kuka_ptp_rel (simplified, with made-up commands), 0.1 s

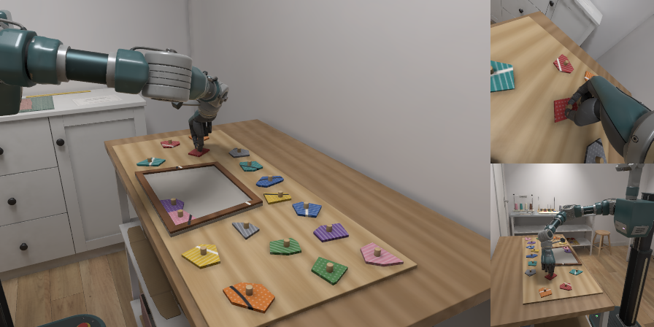R joints 81 19 -101 73 114 -46 -50, 562 82 31, -1 0 -100, 0 100 0, 1, tips 15 35 124, 16 59 125, 7 44 71, -10 40 64, -21 40 57. Torso joints 677. Base. Camera 169 -1063 460, 41 83 -38, 90 -44 -1

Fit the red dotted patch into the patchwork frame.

PTP_REL {A1 0.36, A2 0.15, A3 0.14, A4 0.34, A5 -0.03, A6 -0.26, A7 0.35}
GRIP(0.0)
